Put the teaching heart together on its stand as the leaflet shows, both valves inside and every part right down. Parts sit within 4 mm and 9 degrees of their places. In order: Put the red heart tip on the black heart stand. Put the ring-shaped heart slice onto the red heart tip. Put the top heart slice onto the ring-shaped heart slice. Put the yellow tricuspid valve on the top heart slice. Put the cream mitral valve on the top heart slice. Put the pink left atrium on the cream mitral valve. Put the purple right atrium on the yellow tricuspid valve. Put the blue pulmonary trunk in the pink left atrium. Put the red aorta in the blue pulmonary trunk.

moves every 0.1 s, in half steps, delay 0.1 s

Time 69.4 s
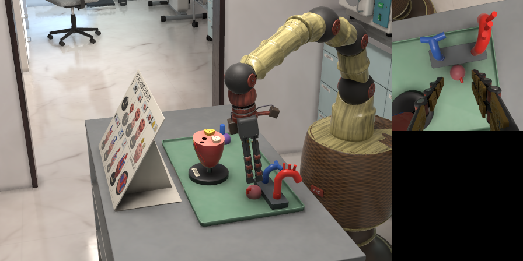C525 R539692601514599502512500401058e597609679

R505522503
R509548505497502500500
R512560506
R508550504
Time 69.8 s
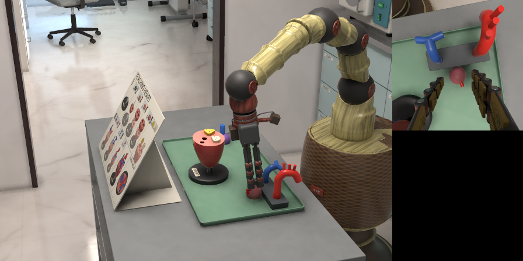C525 R541699601514599501511499401058e598610679

R505540503
R504534505
R501518504
hold
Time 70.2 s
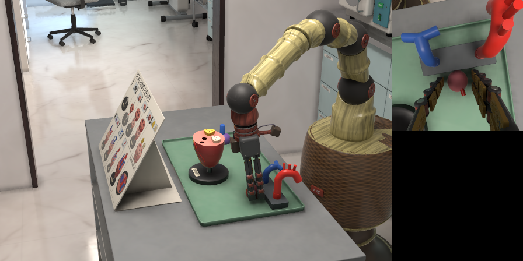C525 R541707601514599501511499401058e597611678

R500498503
R500496503498500501475
hold
hold
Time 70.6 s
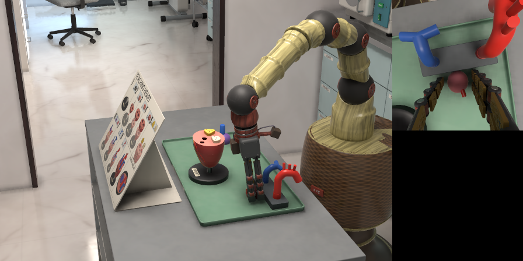C525 R541707601514599500511499401058e597612678

hold
hold
hold
hold
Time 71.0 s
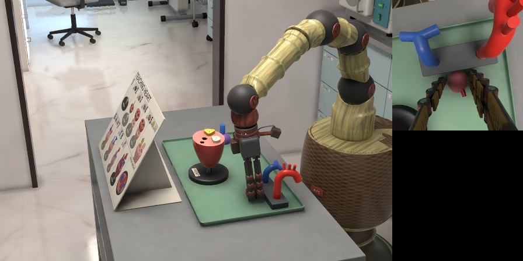C525 R541707601514599500511499401047e597611679

hold
hold
hold
hold
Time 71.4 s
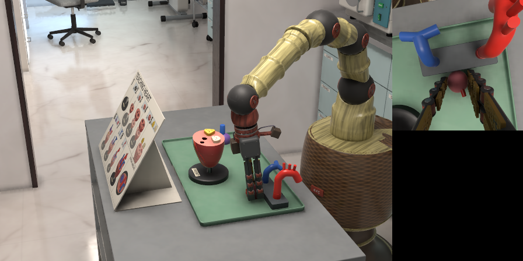C525 R541707601514599500511499401041e597611679

hold
R501470502
R500440503500496500500
R495408507500488500500
R490398513500480500500
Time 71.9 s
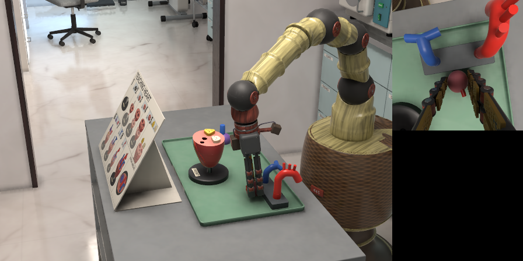C525 R541705601514599500511499401041e598610679

R484390515500470500500e490496498
R482388520502462499500e487500493
R476392525502448499500e481504490
R470402530502434499500e478506489
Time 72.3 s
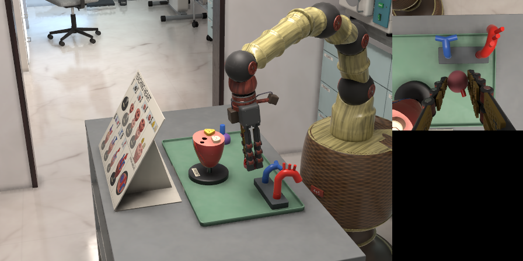C525 R539682604513599503531498405041e598606681

R465428536502426499500
R465452539503422500500
R463474540501420502500
R463486537500418500500
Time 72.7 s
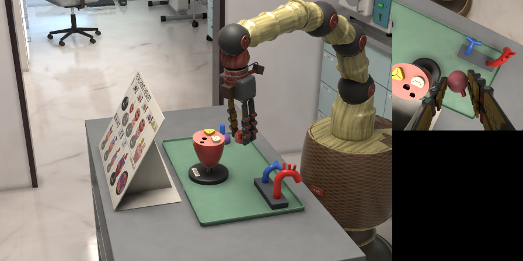C525 R532666610510599509572499431041e596605681

R465494539500418500500
R465498539500420500500
R462498539500420503500
R463496540500420500500
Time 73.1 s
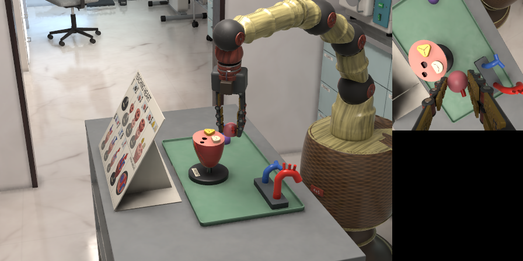C525 R525665617504599513598499481041e595604684

R465496536500422500500
R468498534500428500500
R477512526498448501500
R487520516498468501500
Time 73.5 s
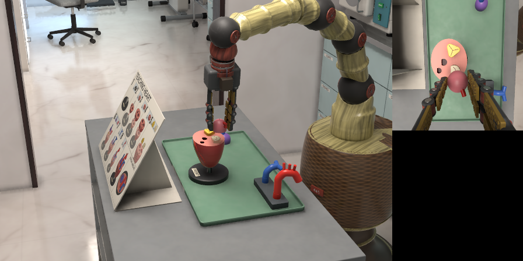C525 R517666624496599513594499534041e596602688

R496524508500486500500
R498514504
R500508503
hold
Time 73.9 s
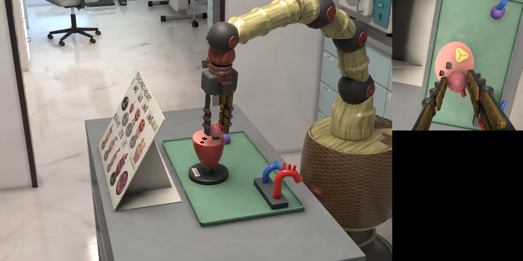C525 R515670626494599512588499547041e596601689

hold
hold
R501500504
R501506504
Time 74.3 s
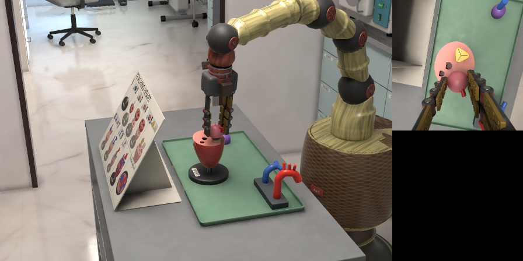C525 R515671626494599512588500547041e596601689

R501508504498500501500
R503508503
R503504503
R503504503
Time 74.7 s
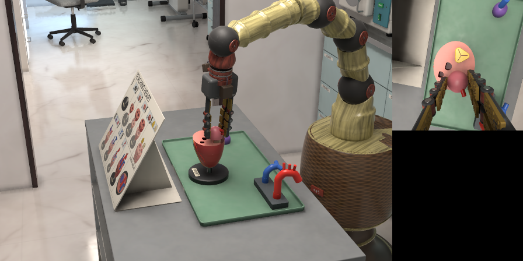C525 R515673626494599511588500547041e596601690

R500502503
R500504503
R501506504
R501510504
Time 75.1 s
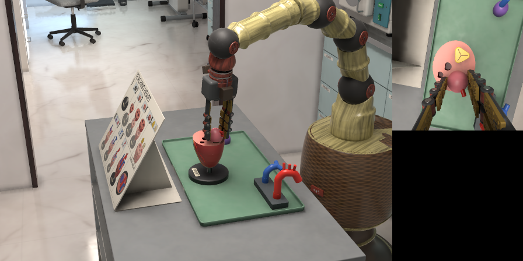C525 R515674626494599511588500547041e596601690

R501508504
R500504503
hold
hold
R500498503
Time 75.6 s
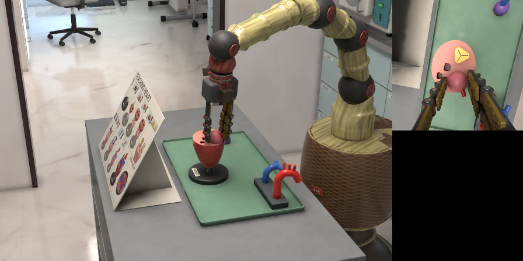C525 R515675626494599511588500547041e596602690

hold
hold
hold
R501496504
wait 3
R501496502500500500510
R501496502500500500509
hold
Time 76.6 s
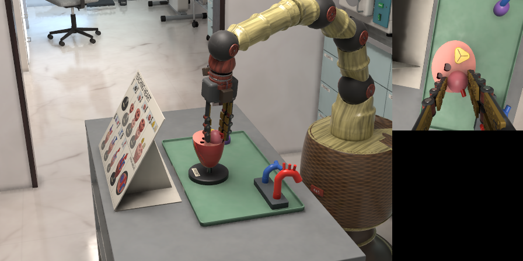C525 R515675626494599511588500547041e596601690

hold
hold
hold
hold
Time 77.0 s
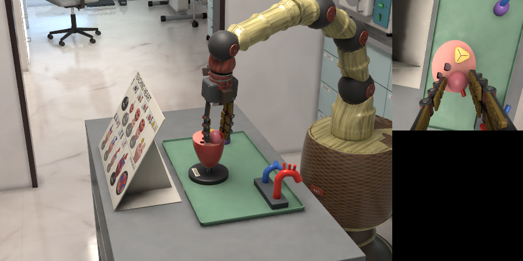C525 R515675626494599511588500547047e596601690

hold
R501474504500498500500
R501452507501496502500
R501456507
R502480506
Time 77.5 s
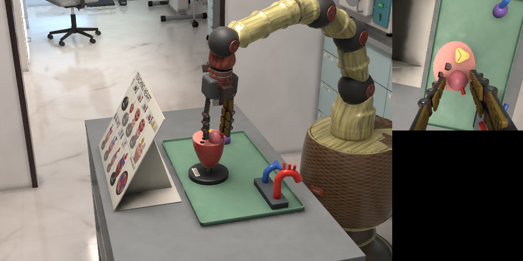C525 R515671626493599511588500548050e597601690

hold
hold
hold
Re488474492
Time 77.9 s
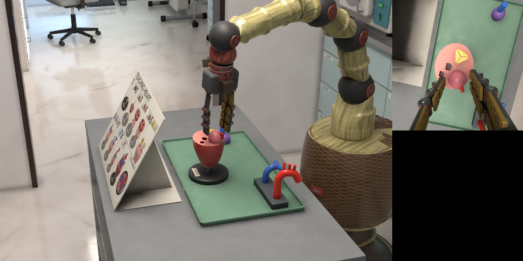C525 R515669627493599512587500549050e597600690

R501496504500500500484
R503488523507482505500
R507476553517456512500
R514468574524438519500
R514470581526434525500
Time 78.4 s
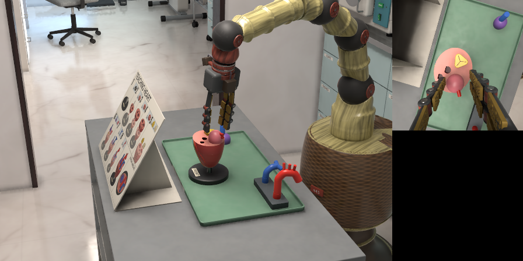C525 R516668631488598516580501560050e601597693

R511480576524436529500
R508486571524438532500
R507488566519442536500
R508490563515444537500
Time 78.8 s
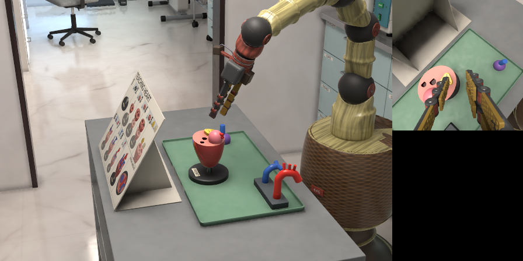C525 R518664646460590520546501589034e618588706

R509492562509446536500
R508494561507448538500
R508494558503448536500
R510496556501448533500
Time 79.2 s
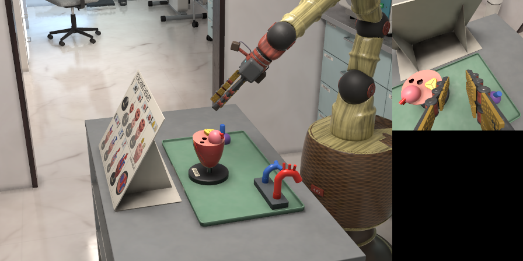C525 R519663658433574506510501600034e636584725

R510496554497452525500
R511498548495458519500
R510498541496464511500
R509500539498466507500
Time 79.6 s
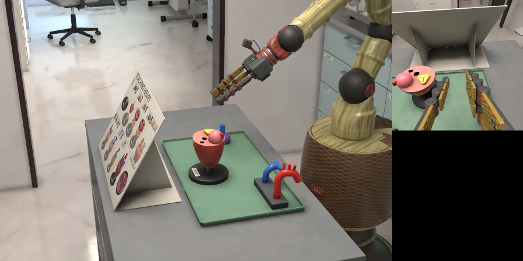C525 R521662668422560481476501597034e652585740

R507498538498468504500
R506498539498466501500
R506500539500464497500e481432480
R511510545502458493500e488468482
